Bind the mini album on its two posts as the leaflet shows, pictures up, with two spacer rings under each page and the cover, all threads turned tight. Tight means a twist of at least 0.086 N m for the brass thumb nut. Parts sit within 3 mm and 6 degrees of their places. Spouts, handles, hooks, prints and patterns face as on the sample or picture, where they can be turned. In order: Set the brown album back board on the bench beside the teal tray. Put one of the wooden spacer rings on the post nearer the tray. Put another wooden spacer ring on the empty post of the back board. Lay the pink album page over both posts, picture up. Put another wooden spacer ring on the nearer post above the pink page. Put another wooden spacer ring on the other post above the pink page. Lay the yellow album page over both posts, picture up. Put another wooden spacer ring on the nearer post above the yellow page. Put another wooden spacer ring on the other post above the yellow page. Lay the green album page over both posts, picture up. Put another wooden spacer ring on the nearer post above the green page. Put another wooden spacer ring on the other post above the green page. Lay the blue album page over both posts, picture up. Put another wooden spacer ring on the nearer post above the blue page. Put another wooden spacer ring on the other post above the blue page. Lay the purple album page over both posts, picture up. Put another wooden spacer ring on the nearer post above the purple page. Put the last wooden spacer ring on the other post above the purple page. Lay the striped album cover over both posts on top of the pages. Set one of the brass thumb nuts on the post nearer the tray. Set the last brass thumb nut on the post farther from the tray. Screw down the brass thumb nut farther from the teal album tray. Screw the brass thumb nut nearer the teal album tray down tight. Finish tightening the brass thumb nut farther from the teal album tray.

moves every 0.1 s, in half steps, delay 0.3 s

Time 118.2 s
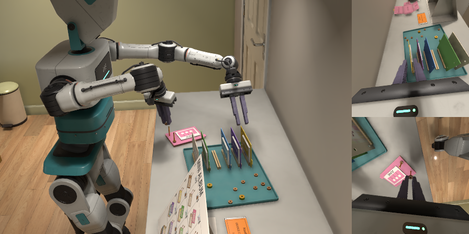C529 R478717622513596526411500545013e468625534 L556705589511571430401505488022e481651669

R500500500
hold
R500500502
R503502506
R505502508
R505504510
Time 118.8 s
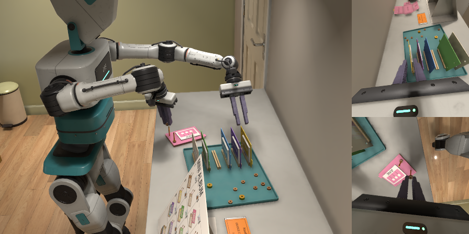C529 R479719623513596527411500545013e469626536 L556705589511571430401505489022e481651669

R505506508
R505508506
R503508506
R500510504
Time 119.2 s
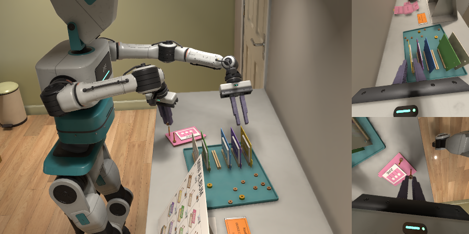C529 R479719625513596526411500545013e469627537 L556705589511571430401505488022e481651669

R500510500
R500510500
R500510500
R500512500
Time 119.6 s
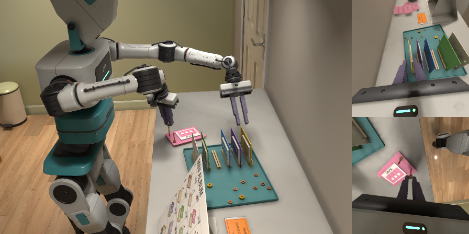C529 R480721626513596526411500545013e469628538 L556705589511571430401505488022e481651669

hold
R500504500
hold
hold
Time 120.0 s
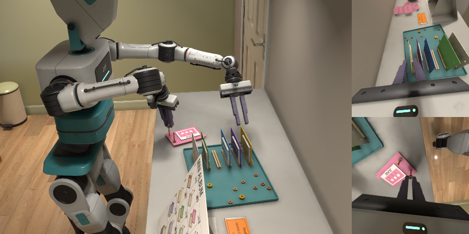C529 R480724626513596527411500545013e469630539 L556705589511571430401505488022e481651669

hold
R500506500 L502504500498500504500
R500514500e500502504 L506512501499500506500
R502526500e501506506 L504526500499500506500
